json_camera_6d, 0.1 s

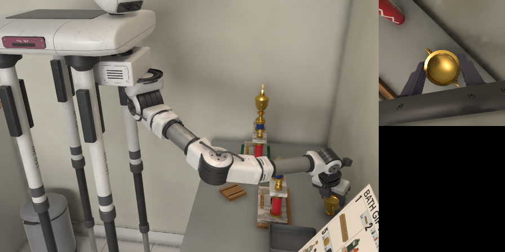R 505 258 1261, 33 67 66, 71 29 -65, 56. Base. Camera 856, -3 -90 -44
{"arm": {"position": [0.505, 0.258, 1.261], "rotation": [0.624, -0.685, 0.377, 0.707, 0.288, -0.647], "gripper": 0.056}, "base": [0.000, 0.000, 0.000]}

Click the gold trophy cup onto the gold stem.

{"arm": {"position": [0.504, 0.258, 1.261], "rotation": [0.624, -0.685, 0.377, 0.707, 0.288, -0.646], "gripper": 0.020}, "base": [0.000, 0.000, 0.000]}
